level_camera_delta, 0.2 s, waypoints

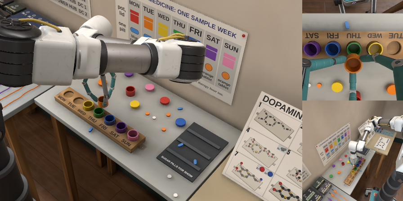R -152 923 986, 0 100 0, -34 0 94, 32, tips 0 -21 198, 20 12 199, -19 12 199. Base. Camera 1805, 2 68 73, 100 -2 0

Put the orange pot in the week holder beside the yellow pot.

R437501535500500500485t500513496i479490492m522489492 B500500500
